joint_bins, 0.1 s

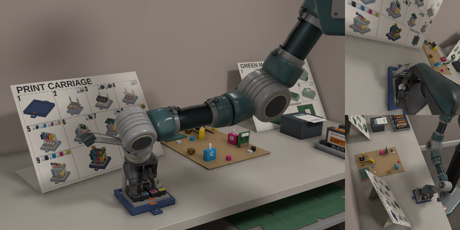R joints 26 -1 -57 70 -13 -102 114, 478 19 33, 0 0 -100, 44 -90 0, 5, tips 17 32 106, 19 59 108, 6 43 68, -10 41 61, -21 40 55. Torso joints 911. Base. Camera 53 692 445, 42 -87 -26, -90 -44 1

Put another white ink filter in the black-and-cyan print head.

129 129 127 128 129 128 129 8 128 128 128 128 128 128 128 128 128 128 128 128 128 128 128 128 128 128 128
